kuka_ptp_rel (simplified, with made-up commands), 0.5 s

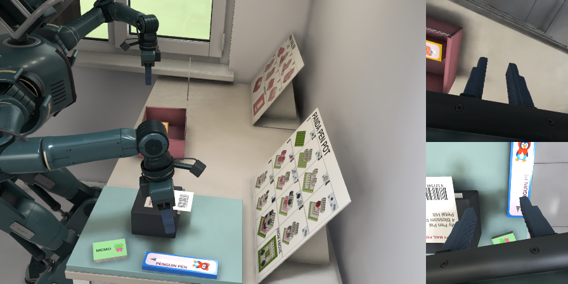R joints 129 79 -122 86 -84 87 3, 451 -521 907, 18 0 -98, 3 -100 0, 62. L joints 118 56 -103 117 -72 92 -120, 389 226 927, 1 1 -100, 0 100 1, 28. Torso joints 257. Base. Camera 424 -1240 1534, 13 85 -51, 99 -11 8

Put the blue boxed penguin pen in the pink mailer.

R: PTP_REL {A1 -1.65, A2 -0.36, A3 0.75, A4 -6.90, A5 -0.98, A6 -1.41, A7 4.42}
